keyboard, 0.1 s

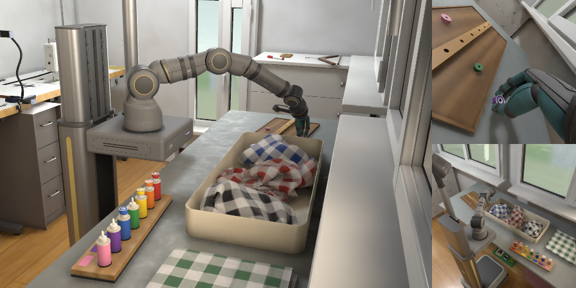R 351 530 1679, 3 100 4, 63 -5 78, 13, tips 12 24 105, 20 49 106, 5 51 105. Base. Camera 580, 1 32 95, 100 -2 0

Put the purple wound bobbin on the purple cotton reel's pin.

> a1 r16 s2 x13
